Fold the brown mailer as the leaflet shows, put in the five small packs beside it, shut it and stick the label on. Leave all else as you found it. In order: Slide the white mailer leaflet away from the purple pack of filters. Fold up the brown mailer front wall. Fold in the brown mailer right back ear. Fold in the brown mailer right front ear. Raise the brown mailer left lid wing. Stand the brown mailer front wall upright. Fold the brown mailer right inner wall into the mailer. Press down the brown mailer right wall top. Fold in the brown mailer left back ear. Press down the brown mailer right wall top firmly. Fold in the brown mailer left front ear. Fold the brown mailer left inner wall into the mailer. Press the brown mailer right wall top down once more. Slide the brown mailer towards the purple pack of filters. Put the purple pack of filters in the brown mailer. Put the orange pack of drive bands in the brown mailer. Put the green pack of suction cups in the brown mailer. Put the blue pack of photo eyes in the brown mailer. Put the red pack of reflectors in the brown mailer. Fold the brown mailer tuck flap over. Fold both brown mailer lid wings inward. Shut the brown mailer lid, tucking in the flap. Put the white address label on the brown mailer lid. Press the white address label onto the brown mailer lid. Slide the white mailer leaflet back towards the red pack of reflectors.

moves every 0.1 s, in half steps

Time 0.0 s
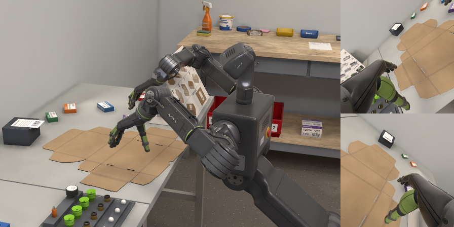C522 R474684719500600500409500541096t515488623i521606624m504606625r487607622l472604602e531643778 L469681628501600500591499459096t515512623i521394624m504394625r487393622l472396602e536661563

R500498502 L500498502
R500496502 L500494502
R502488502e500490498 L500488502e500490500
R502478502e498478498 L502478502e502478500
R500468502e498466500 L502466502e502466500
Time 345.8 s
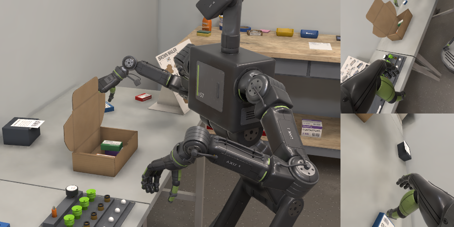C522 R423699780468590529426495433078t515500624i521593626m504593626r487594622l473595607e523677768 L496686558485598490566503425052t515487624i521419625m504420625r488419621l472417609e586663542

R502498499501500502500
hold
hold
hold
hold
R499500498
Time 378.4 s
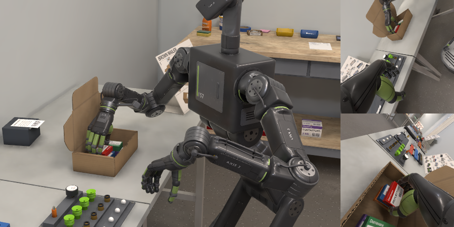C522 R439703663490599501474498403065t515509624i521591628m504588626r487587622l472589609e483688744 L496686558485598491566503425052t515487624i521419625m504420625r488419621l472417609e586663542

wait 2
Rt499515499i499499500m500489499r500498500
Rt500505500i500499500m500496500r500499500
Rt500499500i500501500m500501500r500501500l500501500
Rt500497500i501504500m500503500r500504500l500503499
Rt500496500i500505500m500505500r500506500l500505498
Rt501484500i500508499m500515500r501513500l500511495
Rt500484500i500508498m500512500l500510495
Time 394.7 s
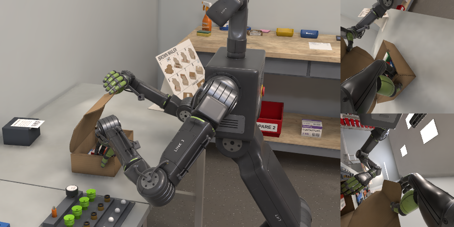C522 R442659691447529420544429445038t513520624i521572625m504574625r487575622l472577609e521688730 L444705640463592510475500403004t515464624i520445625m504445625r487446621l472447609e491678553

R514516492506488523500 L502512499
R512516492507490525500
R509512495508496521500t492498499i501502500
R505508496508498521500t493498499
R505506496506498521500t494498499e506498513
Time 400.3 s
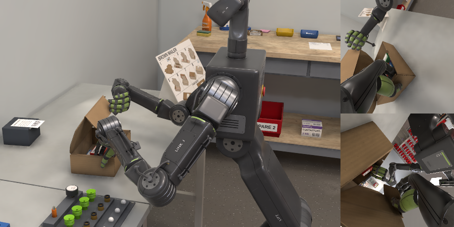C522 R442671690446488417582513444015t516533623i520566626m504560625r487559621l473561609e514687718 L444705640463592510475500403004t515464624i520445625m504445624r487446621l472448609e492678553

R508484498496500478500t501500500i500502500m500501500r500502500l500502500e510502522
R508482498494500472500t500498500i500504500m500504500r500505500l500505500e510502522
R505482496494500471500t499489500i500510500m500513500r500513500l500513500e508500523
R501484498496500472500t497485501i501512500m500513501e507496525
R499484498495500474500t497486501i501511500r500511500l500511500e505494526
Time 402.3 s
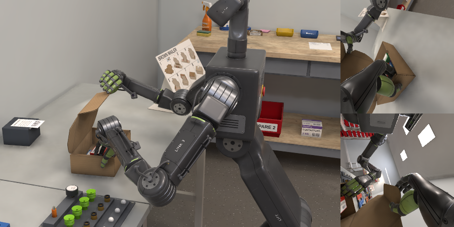C522 R439658693458531415545426450042t515519624i521577626m504575625r487575621l473577609e514680733 L444705640463592510475500403004t515464624i520445625m504445624r487446620l472448608e492678553

R506492544496500472500i500499500 Lr500501500
R506494546494500472500i500498500
R506494550495500474500
R507494556495500474500
R508494560495500474500
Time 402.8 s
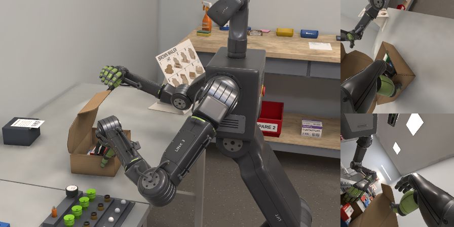C522 R440657706466537414527416453041t515519624i521575626m504575625r487575621l473577609e515677739 L444705640463592510475500403004t515464624i520445625m504445624r487446621l472448608e492678553

R508496560495500474500
R508498560497500476500
R508498560497500476500e507476533
R506496546497500480500
R504498522
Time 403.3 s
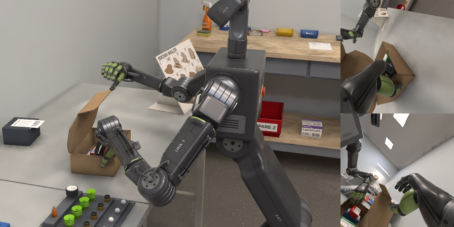C522 R443657722475541412507410457041t515519624i521575626m504575625r487575621l473577609e516671747 L444705640463592510475500403004t515464624i520445625m504445624r487446621l472448608e492678553

hold
hold
hold
R502498499
R500498500499500496500i500499500r500499500l500499500 L502512499t501482493i500511495m500503499
R497502503498502486500t500504500i500496500m500499500 L502506499t500494498i500504499m500501500r500501500
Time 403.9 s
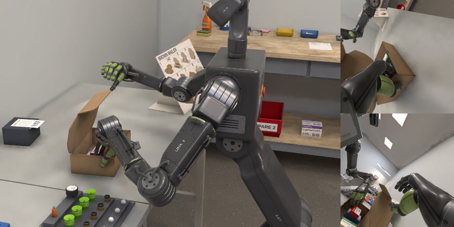C522 R443657722475541412506410457041t515519624i521575626m504575625r487575621l473577609e516671747 L444705640463592510475500403004t515464624i520445625m504445624r487446621l472448608e492678553

R493506506495502474500t500499500i500499500m500499500 L502498499t500501500i500499500m500499500r500499500l500499500
R492508508493500469500t500504500i500498500m500498500 L502496499t500503500i500497500m500497500r500496500l500498500
R492506508495500466500t499499500i500501500m500499500 L502496499t500504500i500495500m500495500r500494500l499494500
R492504508495500466500 Lt500516500i500486500m500487500r500483500l499481501
R494506508495500466500 L504494499i501484500m500486500r500485501l499482501
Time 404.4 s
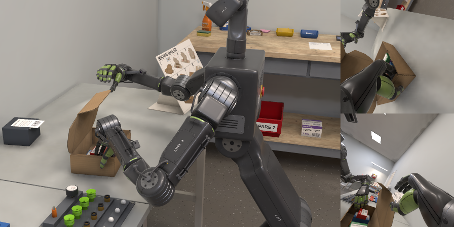C522 R440660724487542410480410461038t515520624i521573626m504573625r487575621l473576609e515670748 L444704640464593509475500403018t515471624i520438625m504439625r487438621l471440609e491678553

R494508508493500469500 L504486499t500510500i501488500m500488500r501488501l500487501
R492508508493502469500 L502478499l501492500
R492506508495502466500 L501468498
R492508508495500466500 L501462496t500499500r500499500
R492508508495500468500 L501458496l501499500
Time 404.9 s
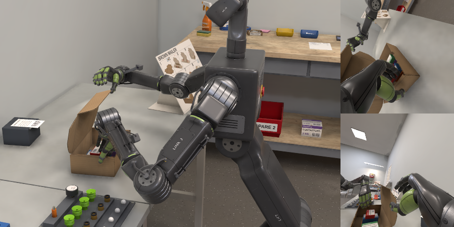C522 R438663727501539408450421466039t515520624i521573626m504573625r487575621l473576609e514667749 L444697640464593509475500403039t515481624i521426625m504427625r488426622l472424609e489676552

R491508507495502468500 L501458489499498498500
R494508508495502468500 L499464467500492494500
R494508508495502468500 L499474442501486489500
R497506503498512471500 L499478430501482489500
R499506498501522475500e551534521 L501478427501480487500
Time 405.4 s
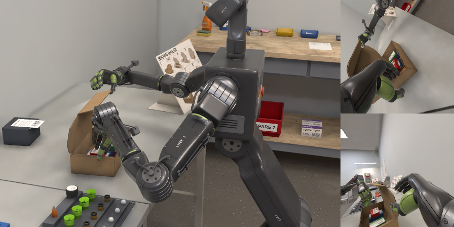C522 R435665728506536407427438472039t515520624i521573626m504573625r487575621l473576609e514667750 L444689627470595506486502401039t515480624i521426625m504427625r487426622l473424609e491670545

R504508499504528478500 L501476429503480487500e530474457
R504508499505528480500 L499478436503480487500
R502506499504528478500 L488482458508480483500
R502506499504528478500 L479486483516478481500
R502508499506528478500 L476488494521476480500
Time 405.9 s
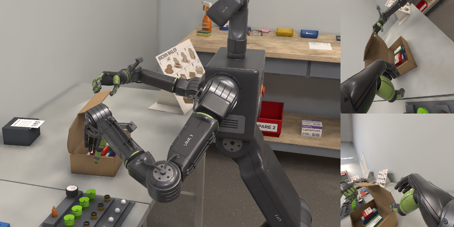C522 R435668728489541409410456491039t515520624i521573626m504573625r487575621l473576609e531674756 L441685616483598511507512401039t515480624i521426625m504427625r487426622l473424609e497665537

R501508498504528478500 L476488494521476480500
R501506498505528480500 L478488494522478482500
R501506498505528480500 L478486494522476482500
R501506498504528478500 L478488496519476480500
R501506496505526480500 L478488496519478480500
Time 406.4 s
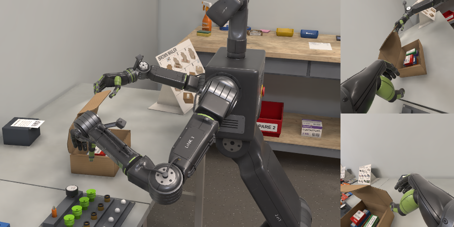C522 R434671727476549416404476514039t515520624i521573626m504573625r487575621l473576609e542672763 L435682615498596528532527409039t515480624i521426625m504427625r487426622l473424609e498667537

R501502498503516489500 L476488494522476482500
L478488494522476482500
L478490496522478482500
L478490496519478480500
L478488494521476480500
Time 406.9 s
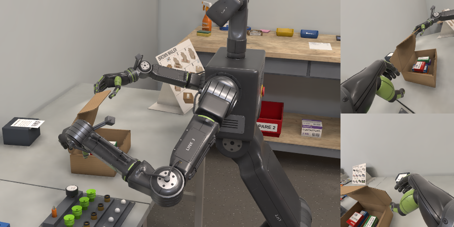C522 R434671727473550418404478518039t515520624i521573626m504573625r487575621l473576609e544670765 L428679614507588548556536426039t515480624i521426625m504427625r487426622l473424609e499670539

L479486493522476482500
L480490495520476482500
L480490495519476480500
L479490493521476480500
L480488495522476482500
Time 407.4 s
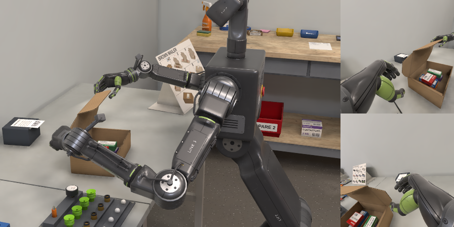C522 R434671727473550418404478518039t515520624i521573626m504573625r487575621l473576609e544670765 L422675613509575566577536448039t515480624i521426625m504427625r487426622l473424609e501672540

L480488495522476482500
L480490495521478480500
L480490495521478480500
L480490495520476482500
L482490495520476482500
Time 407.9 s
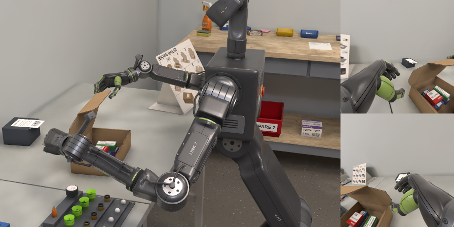C522 R434671727473550418404478518039t515520624i521573626m504573625r487575621l473576609e544670765 L416673612505558581592529474039t515480624i521426625m504427625r487426622l473424609e502675540

L484490502520478482500
L496492532513486488500
L510496558
L510496545
hold
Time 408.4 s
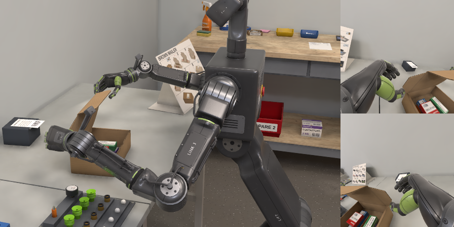C522 R434671727473550418404478518039t515520624i521573626m504573625r487575621l473576609e544670765 L415671621502552586596523483039t515480624i521426625m504427625r487426622l473424609e502676542

L502498501
hold
hold
hold
R497500474t500504500i500494500m500495500r500496500l500496500 L510498522499498498500t500496500i500504500m500504500r500506500l500504500
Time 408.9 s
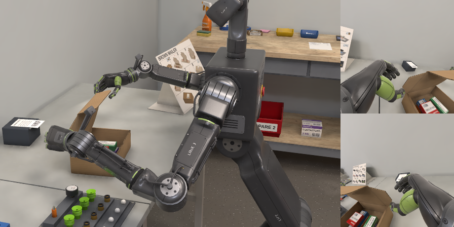C522 R434671727473551418404478518039t515520624i521573626m504573625r487574621l473576609e544670765 L415671621502552586596523484038t515480624i521426625m504427625r487426622l473424609e502676543

R492500448501500498500 L516498543499494496500
R491498438t500504500i500494500m500495500r500496500l500496500 L515496554t500496500i500504500m500504500r500506500l500504500
R492498448t500504500i500494500m500495500r500496500l500495500 L510496551t500497500i500504500m500504500r500506500l500504500
R495498468i500494500m500495500r500496500l500495500 L507498533t500497500i500504500m500504500r500506500l500505500
Rt500503500i500494500m500495500r500496500l500495500 Lt500497500i500504500m500504500r500506500l500505500
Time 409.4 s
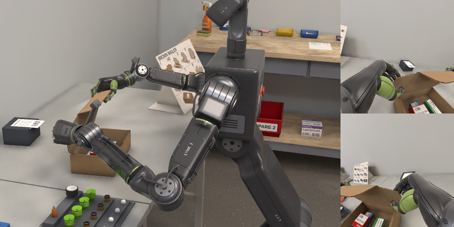C522 R431671715474551418404479518023t515526624i521563626m504565625r487567621l472568609e540671763 L418671633501552586597522486026t515474624i521433625m504434625r487436622l473431610e499678546

Rt500504500i500494500m500495500r500496500l500495500 Lt500497500i500504500m500504500r500506500l500505500
R504498499t500504500i500494500m500495500r500496500l500495500 Lt500497500i500504500m500504500r500506500l500505500
Rt500504500i500493499m500495500r500496500l500495500 Lt500496500i500504500m500504500r500506500l500506500
Rt500504500i500498499m500495500r500496500l500494500 L502498499t500501500i500504500m500504500r500506499l500506500
Rt500504500m500495500r500496500l500494500 Li500504500m500504500r500506499l500506500
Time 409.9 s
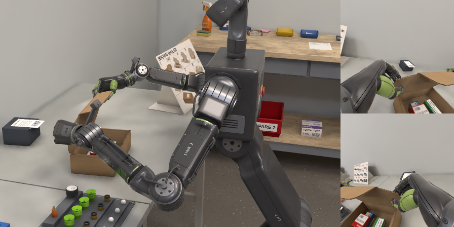C522 R432671714474551418404479518011t515531624i521556625m504558625r487562621l472561609e540671763 L418671633501552585597522486017t515471624i521439625m504439625r487445622l473439610e499678546

Rt500504500m500495500r500496500l500494500 Li500504500m500504500l500506500
Rt500504500m500494500r500496500l500494500 Li500504500m500504500r500503500l500506500
Rt500504500i500501500m500500499r500496500 Lt500501500i500505500m500504500
Rt500504500r500496500 Li500505500m500504500
R502498499t500504500r500496500 Li500505500m500505500
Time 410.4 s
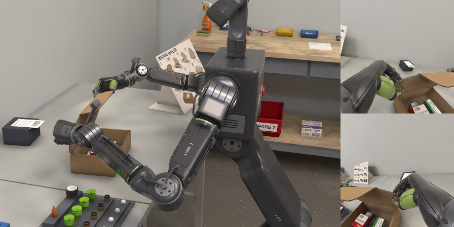C522 R432671714474551418404479518004t515537624i521558625m504555625r487555621l472553609e540671763 L418671633501552585597522486013t515474624i521446625m504446625r487449622l473447610e499678546

Rt500505500m500501500r500496500 Lt500497500i500501500m501500500
Rt500505500i500501500r500496500 Lt501488498i500504498m501501499
Rt500506498i500498500m500499500r500499500l501501500 Lt502477494i499510496m501504498
Rt502517493i500492497m500496498r501497499 Lt503469488i499515493m500508496
Rt503527486i499486494m501493496r501495498 Li499515493r500503500l500503500
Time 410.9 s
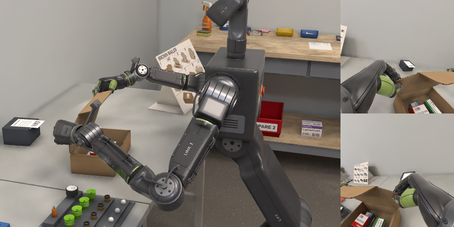C522 R431671714474551418404479518000t516542624i521555624m504555625r487554622l473554609e540671763 L418671633501552585597522486000t516462622i522449625m504449624r487449622l473447610e499678546

Rt503528485i499486494m501491496r501494497 Lt503475489i498517492m500508497r501505498l500504500
Rl500499500 Lr501506497e496492495
Rt503527486m500491496 Li499519492m501509497e494472477
Lt502474488i497518492m501508496r501503498e488452464
Le486442463
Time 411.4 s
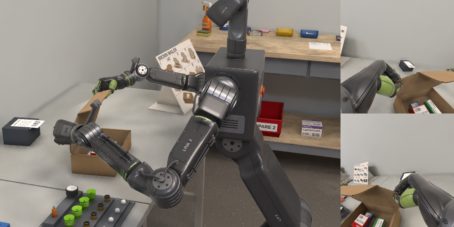C522 R431671714474551418404479518000t516542623i520555624m504554625r487553621l473553609e540672763 L418671633501552586597522486000t516462623i521450625m504451625r488452621l473451610e498672542

Le487440466
Lr500501500e486442473
Le485446477
Le485450483
Le488454487
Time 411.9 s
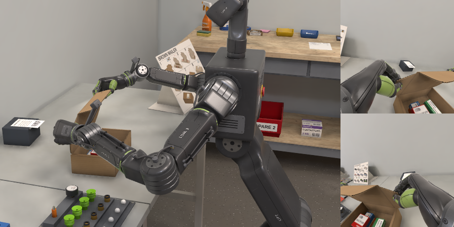C522 R432671714474551418404479518000t516542623i520555624m504554625r487553621l473553609e540672763 L418671633501552586597522486000t516462623i521450625m504451625r488451621l473451610e494657534

L502498499e489456489
Le488460493
Le490460492
Le489464497
L504498499e489468499
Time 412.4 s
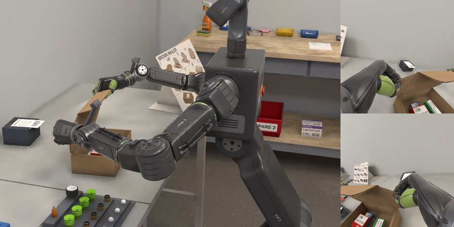C522 R431671714474551418404479518000t516542623i520555624m504554625r487553621l473553609e540671763 L418671633501552586597521486000t516462623i521450625m504451625r488451621l473451610e491646532

Le491470498
Lt501474488i498519491e490470501
Le489470499
Le490472501
Rt502526487i500486494r501496498e500498500 Le490474503
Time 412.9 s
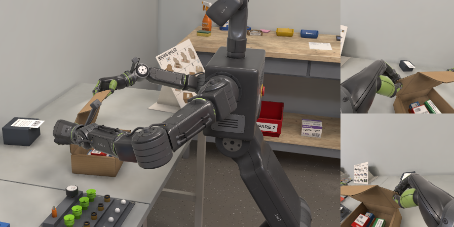C522 R432671714474551418404479518000t516542623i520555624m504554625r487553621l473553609e540671763 L418671633501552586597521486000t516462623i521450625m504451625r488451621l473451610e489638532

Le492480500
Le494488500
hold
Re498500501 Le494492502
hold
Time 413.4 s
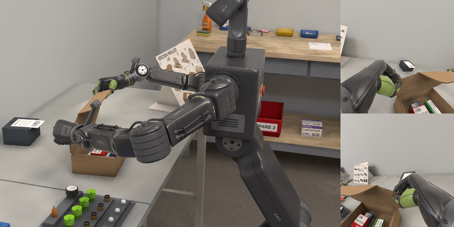C522 R431672714474551418404479518000t516542623i522555624m504554625r488553621l473553609e540671763 L418671633501552586597521486000t516463623i521450625m504451625r488451621l473451610e488634532

L504498501500502500500
hold
hold
Li498519490r500501500
Re500494506
Re501474520 Le496496501
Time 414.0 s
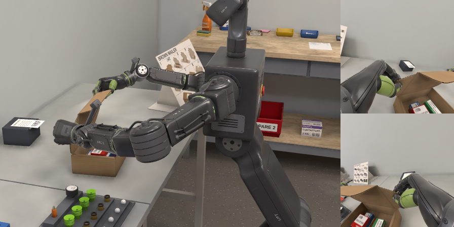C522 R431671714474551418404479518000t516542623i522555624m504554625r488553621l473553609e540670764 L418671633501552586597521486000t516463623i520450625m504451625r488451621l473451610e488634532

Re502458529 Le497494503
R502496499e501450527 Le495490504
Re499450525 Le495492504
Re498454521 Le497492503
Re497456518 Le497492503
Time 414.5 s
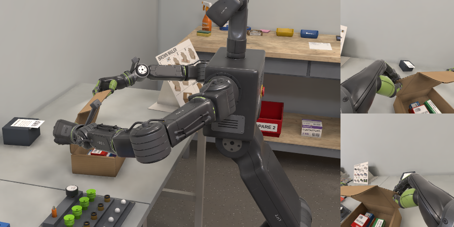C522 R431672714474551418404479518000t516542623i522555624m504554625r488553621l473553609e540658771 L418671633501552586597521486000t516462623i520450625m504451625r488451621l473451610e488634532

Rm501491495e495458514 Le497492503
Re495460512 Le495492504
Re492462510 Le495492504
Re492464508 Le495492504
Re493468506 Le495492504
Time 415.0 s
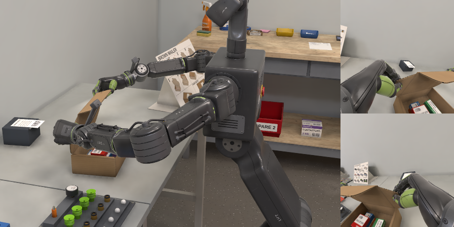C522 R432672715474551418404479518000t516542623i522554624m505554624r488553621l473553609e539647774 L418671633501552586597521486000t516462623i520450625m504451625r488451621l473451610e488634532

Re493470504 Le495492504
Re493472504 Le495492504
R502498499500502500500e493476504 L504498501502500499500e494490502
R510500497498510501500e502472506 L511500501504492501500e482436511
R519500493496520501500 L519500501504482501500t501474488m501508495r500500501e498466501
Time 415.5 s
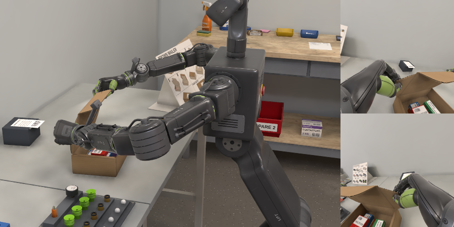C522 R432672715471551419405479521000t516542623i522554624m505554624r488553621l473553609e539640775 L418671633501550587597521487000t516462623i520450625m504451624r488451621l473451610e487631532

R527502486494524502500 L523502500504472499500e501482496
R528502482492526502500e497440505 L525506499504466499500e499488498
R528502480492528502500e485446500 L526510503503468497500i499519490r500503499e493490504
R525504479494528502500 L524506510505476496500
R523506477494528500500 L521506515506478498500
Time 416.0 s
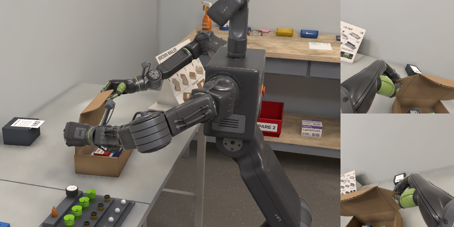C522 R438672713449546427414479547000t516542623i522555624m505554624r488553621l473553609e539627777 L422672633480546586597521512000t515462623i520450625m504450624r487451623l473451610e488627532

R522506473494528500500 L519506517506480498500
R521506471494528500500t502525487i497485493r500497499 L519506524506482498500
R521506469494528500500 L520506528506480498500
R519504470492530500500 L519506530508478498500
R516504469492530502500 L518504526508476498500
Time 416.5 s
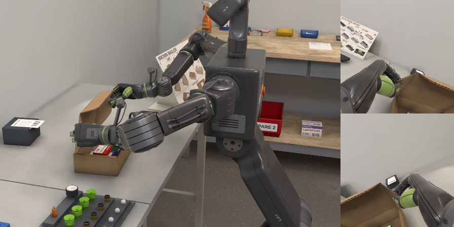C522 R442673709430543443432482571000t516542623i519555624m505554624r488551620l473553609e533627774 L426673635462542582592519533000t515462623i520450625m504451624r487452622l473451610e482630537

R511504466492520502500e466552480 L514504521506482498500
R507502473494510502500e500578494 L511502516504490499500
R506502484496506501500e524596497 L508500514502494499500
R502500479e530610488 L506500515502494499500
R501498481496504501500e535620478 L506498513502494499500i499521489m501507496
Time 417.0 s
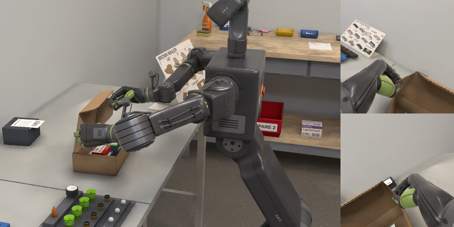C522 R443674705422540452442483580000t517541624i518555624m505554624r488550620l473553609e534648772 L427674637452540578588517545000t516462623i520450625m504451624r487452622l473451610e477632542

R503500495496508501500e538612471 L506498513504494499500
R505502496496510501500 L506500513504492499500
R506502492496512501500 L509500518504492499500e495550514
R505500486496514501500e480532474 L507496519504488501500e510588506
R505500482494518502500 L508498514506484500500i499521489m501506497r501505498e511592511
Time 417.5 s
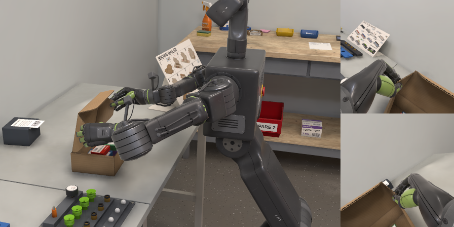C522 R444674705416539462453485587000t516542623i518555624m505554624r488550620l473553609e536665765 L428674639445539574583515554000t515463623i520450625m504451624r487453622l473451610e476642545

R505500480494520502500t501526487r500499500 L510496514506482498500e499568527
R503500481494520502500 L511496516506482498500e490550538
R503500481492520502500 L509496516506480500500
R503500481492520502500e475544449 L509494516506480500500
R503500481494520502500e482552443 L509494518506480500500e487542549
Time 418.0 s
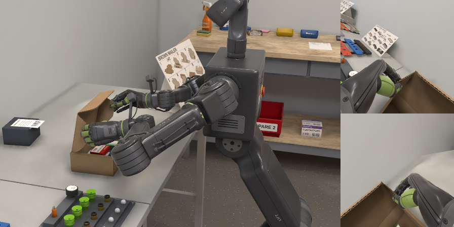C522 R444674702410536478472488595000t516542623i518555624m505554624r488549620l473553609e528674754 L429674641432537564571512569000t516463623i521450625m505451624r487454622l473451610e474655554

R503502481494520502500e485552438 L507494519506480500500e495552551
R501502481494520502500e488550433 L507496519506480500500m500505498r501502499e498554554
R498500478492522502500t500526487m500491496r500499500e486546427 L508494523506478500500e501552562
R499504475493520506500e492544427 L510498522507480502500e506554560
R511514480500510515500e518542452 L518508512510488512500e521552532
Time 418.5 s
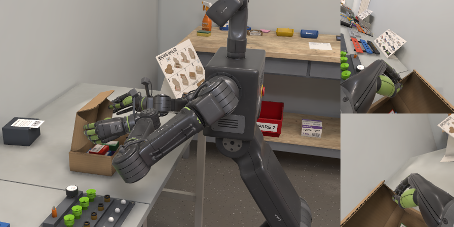C522 R444674699406534494491492599000t516542623i518556624m505554624r488549620l473553609e525687737 L430674644422535552558508581000t516463623i521449625m504451624r488454621l473451610e474669568

R521522486504502522500e544540478 L524516504508498523500e535550505
R523526487506498528500e553534488 L527518501508502529500e540546493
R522528490507498527500 L525520499508502529500e542542493
R520530490507498527500 L523522502510502528500i498522488r500499500e543542492
R518530491507496527500t499526488i502483493r500499500 L521524502510504528500e544540494
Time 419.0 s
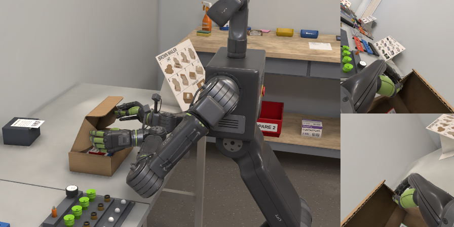C522 R449679697401511499498485599000t516542623i518556624m504554624r488549620l473553609e535694735 L435680643414512550551515585000t516463623i521449625m504451624r488455621l473451610e484681567

R516532489507496527500 L521526500507504527500e543536497
R516532489507496527500 L521526500507502527500t499473488i498522489r500503499e541534499
R516530489507496527500t496526487i496486494m500493497 L519528503507502527500e536532504
R514528490507496525500e519514486 L518526503507504525500e525522508
R508518492505496519500t495525487i496485493r500501500e515512486 L512518505505504517500
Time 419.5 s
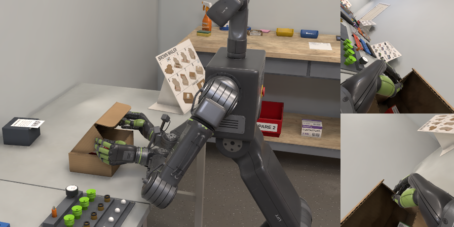C522 R453686696401487499502479598000t518542624i521557625m504554624r488548620l473553609e540696734 L439686642414487550547521586000t517463624i521449626m504451624r487456621l473451610e494689568

R504510493503496512500i499483492 L507508504503504512500
hold
Rt496524488m501492496r500498499l499499499
L504498507
hold
R503500495t496517493i499489496m500495498r501500500 Li498523487r501500499l500501499
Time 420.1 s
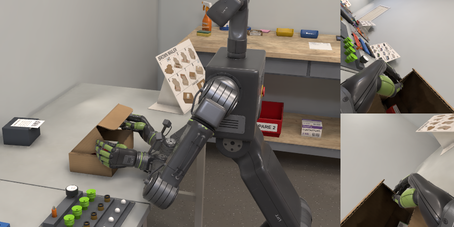C522 R454687696402483499502478597000t517542624i521556624m504554624r488547620l474553609e541697733 L440687642415482550546522586000t517463624i521449626m504451624r487456621l473451610e494690568

R504500499502496499500t499504498i500497499m500499499r500501500l499500500
R504500501t500499500i500502500m500502500r500502500l500502500 Lt498473487i498522488
R502500501502496499500t500497500i500503500m500504500r499504500l500503500 Li498523488l499500500
R504500499t499492500i500506500m500507500r499510501l499506500
R513498496t498484500i500513500m500513500r500513501l498517500
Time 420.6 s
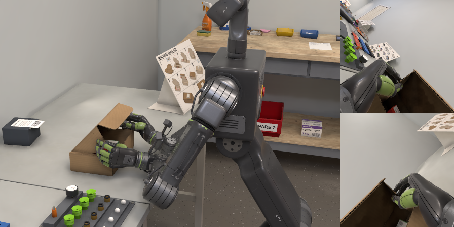C522 R454688696401483496500476597007t517538624i521562625m504558624r487552620l475557609e542696734 L440687642415482550546522586000t516463623i521450625m504451624r488455620l473452609e494690568

R521496494t498487501i500513500m500511501l498514500
R526494495i500511500r500510501l499513500
R526496497t499497500i500505500r500506501l499504500
R529494498i500497500r500506501l499500500
R531494500i500493500
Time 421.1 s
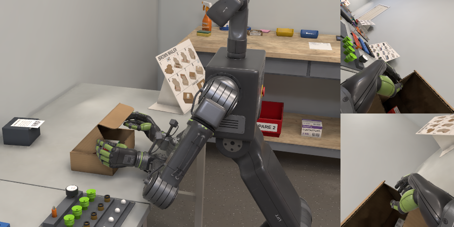C522 R460687695401483496500477597033t515525624i521576625m504570626r487567622l473572609e546697735 L440687643416482551547522586000t516463623i521450625m504452624r488455620l472452609e494690568

R534494501i500493500r500502500
R532492510502496501500e517490524
R529490529512488499500e525470560 Lr499500500l501501500
R528490550519480495500e535450590
R528490557523476494500
